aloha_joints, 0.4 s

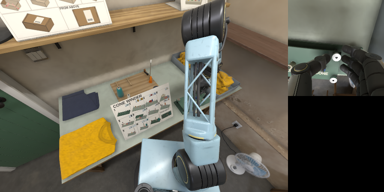R joints -14 41 -42 111 39 43 5, 642 -202 864, 0 -2 -100, 55 -84 2, 29, tips 0 -27 176, 30 24 178, 0 25 178, -30 24 178. Torso joints 454. Base. Camera 14 210 1596, 59 5 -81, 9 -100 0
[-0.239, 0.712, -0.740, 1.938, 0.680, 0.748, 0.093, 0.19, 0.000, -0.027, 0.176, 0.030, 0.024, 0.178, 0.000, 0.025, 0.178, -0.030, 0.024, 0.178, 0.454, 0.000, 0.000, 0.000]

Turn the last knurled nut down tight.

[-0.084, 0.647, -0.538, 1.940, 0.511, 0.681, -0.568, 0.19, 0.000, -0.027, 0.176, 0.030, 0.024, 0.178, 0.000, 0.025, 0.178, -0.030, 0.024, 0.178, 0.453, 0.000, 0.000, 0.000]
